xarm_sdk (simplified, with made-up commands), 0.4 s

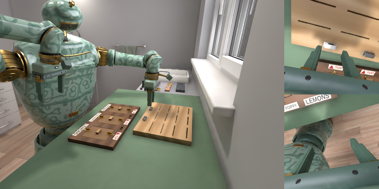R 323 -168 168, -15 -5 -99, 33 -95 0, 84. L 538 206 68, 0 0 -100, 32 -95 0, 46. Base. Camera 926 -443 377, -53 78 -34, 82 57 2
right.set_servo_cartesian([323.3, -168.0, 168.4, -180.0, 8.9, 19.1])
right.set_gripper_position(648)
left.set_servo_cartesian([538.1, 205.9, 67.6, 180.0, -0.3, 18.7])
left.set_gripper_position(358)
base.move(0.0, 0.0, 0.0)

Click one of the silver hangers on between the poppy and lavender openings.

right.set_servo_cartesian([323.1, -168.0, 168.4, -180.0, 8.9, 19.1])
left.set_servo_cartesian([537.6, 207.9, 62.5, 180.1, -0.3, 18.4])
base.move(0.0, 0.1, 0.0)
